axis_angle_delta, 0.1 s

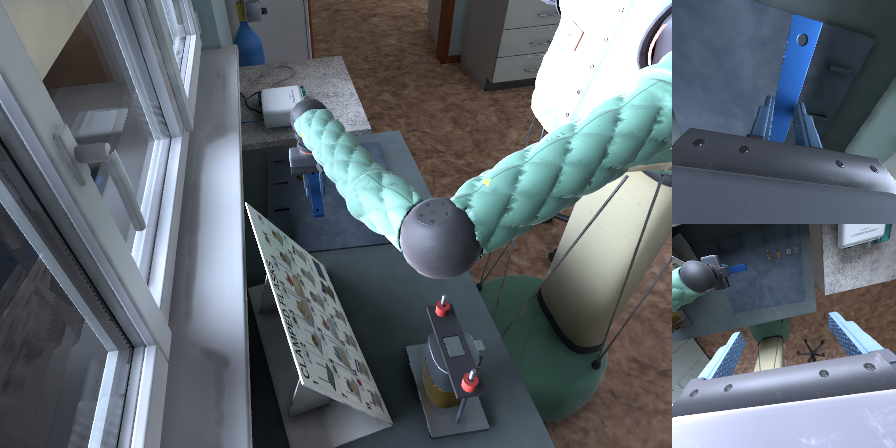R 633 -334 609, 0 0 -100, 0 -100 0, 110. L 724 -90 122, 1 0 -100, 100 -5 1, 25. Camera 792 831 882, -9 -72 -69, -99 17 -4

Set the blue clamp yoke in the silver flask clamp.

right position: 0.0 0.0 0.0
left position: -1.9 5.4 1.4; rotation: 0.42 0.91 0.05 0.4; gripper: 0.0
